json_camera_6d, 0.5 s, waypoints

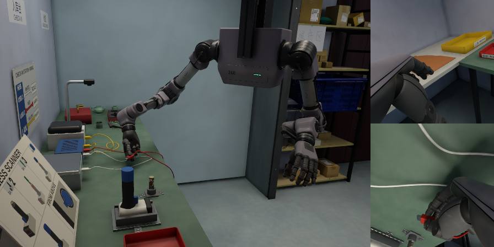R -246 144 1289, 28 43 -86, 1 89 45, 5, tips 15 37 124, 21 57 125, 5 57 124, -12 43 55, -28 40 50. L 358 181 989, -43 90 -1, 6 4 100, 96, tips 15 12 123, 26 -105 124, 5 -106 125, -16 -106 122, -40 -102 103. Base. Camera 569, 3 -96 -27
{"right": {"position": [-0.246, 0.144, 1.289], "rotation": [-0.961, 0.131, -0.244, 0.008, 0.894, 0.448], "gripper": 0.005, "thumb": [0.015, 0.037, 0.124], "index": [0.021, 0.057, 0.125], "middle": [0.005, 0.057, 0.124], "ring": [-0.012, 0.043, 0.055], "little": [-0.028, 0.040, 0.050]}, "left": {"position": [0.358, 0.181, 0.989], "rotation": [-0.903, -0.424, 0.071, 0.062, 0.036, 0.997], "gripper": 0.096, "thumb": [0.015, 0.012, 0.123], "index": [0.026, -0.105, 0.124], "middle": [0.005, -0.106, 0.125], "ring": [-0.016, -0.106, 0.122], "little": [-0.040, -0.102, 0.103]}, "base": [0.000, 0.000, 0.000]}

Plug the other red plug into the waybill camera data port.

{"right": {"position": [-0.247, 0.144, 1.290], "rotation": [-0.961, 0.131, -0.244, 0.008, 0.894, 0.449], "gripper": 0.000, "thumb": [0.019, 0.062, 0.113], "index": [0.020, 0.043, 0.119], "middle": [0.005, 0.045, 0.118], "ring": [-0.012, 0.043, 0.056], "little": [-0.028, 0.040, 0.050]}, "left": {"position": [0.357, 0.182, 0.990], "rotation": [-0.902, -0.425, 0.071, 0.061, 0.036, 0.997], "gripper": 0.096, "thumb": [0.015, 0.012, 0.123], "index": [0.026, -0.105, 0.124], "middle": [0.005, -0.106, 0.125], "ring": [-0.016, -0.106, 0.122], "little": [-0.040, -0.102, 0.103]}, "base": [0.012, -0.140, -0.262]}
